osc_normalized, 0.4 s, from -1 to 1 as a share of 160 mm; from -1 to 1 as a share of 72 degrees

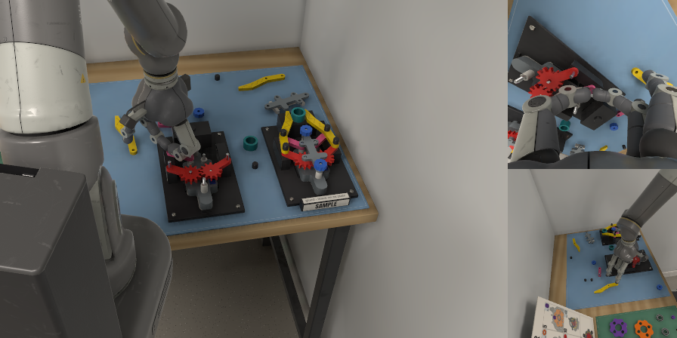R 463 -14 856, 2 -2 -100, 54 84 -1, 0, tips 0 -14 157, 30 94 176, 0 9 159, -30 96 176. Base. Camera -352 -259 1658, 70 6 -71, 14 -99 5

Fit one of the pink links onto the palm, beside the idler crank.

[0.002, 0.000, -0.016, 0.000, 0.000, 0.000, 1.00, 0.000, 0.000, 0.000, 0.000, 0.000, 0.000, 0.000, 0.000, 0.000, 0.000, 0.000, 0.000, 0.000, 0.000, 0.000]
